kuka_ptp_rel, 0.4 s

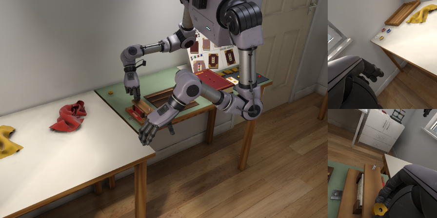R joints -16 26 106 64 -82 -74, 279 -279 81, -10 7 -99, 19 98 5, 19, tips 15 27 124, 22 61 126, 5 62 125, -12 42 56, -28 40 51. L joints -14 9 138 6 -87 6, 370 290 272, 0 0 -100, -100 0 0, 96, tips 15 12 123, 26 -105 124, 5 -106 125, -16 -106 122, -40 -102 103. Torso joints 712. Base. Camera 716 1214 1039, -31 -78 -55, -94 34 4

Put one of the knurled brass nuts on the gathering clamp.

R: PTP_REL {A1 -11.61, A2 -1.45, A3 7.67, A4 -12.92, A5 25.12, A6 30.18}
R: GRIP(4.4)
L: PTP_REL {A1 0.09, A2 0.02, A3 -0.04, A4 0.01, A5 -0.02, A6 0.01}
